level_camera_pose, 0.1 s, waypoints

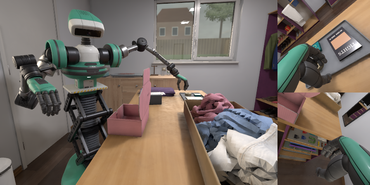R -352 193 570, 1 100 -2, 88 -2 -47, 36, tips 14 21 124, 21 72 125, 4 73 125, -12 73 122, -27 75 109. L 382 255 1303, 0 100 0, -99 0 12, 30, tips 15 -24 124, 21 -69 125, 4 -69 125, -12 -69 122, -28 -71 109. Base. Camera 1131, 0 21 98, 100 1 0
R412548392501600498588498453036t500500500i500500500m500500500r500500500l500500500 L596564576500600500401500512030t500500500i500500500m500500500r500500500l500500500 B500500500

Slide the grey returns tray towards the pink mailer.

R412548392501600497589498454036i500501500m500501500r500501500 L596573574500600500401500512025t500498500i500502500m500501500r500501500l500501500 B500501499
